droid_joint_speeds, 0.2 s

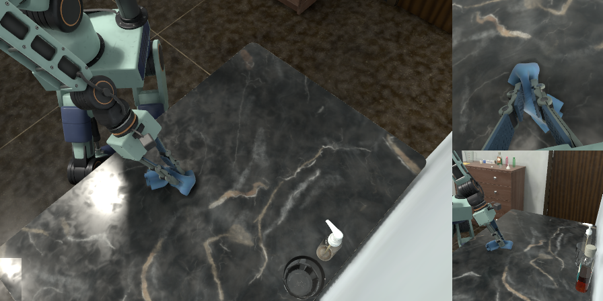R joints 17 30 51 143 -133 9 -86, 349 259 26, 22 41 -88, 89 -46 1, 14. Torso joints 243. Camera 725 428 849, -47 -5 -88, 0 100 -5

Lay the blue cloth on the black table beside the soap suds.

[-0.26, -0.01, 0.08, 0.06, 0.15, 0.15, 0.10, 0.90, 0.000]
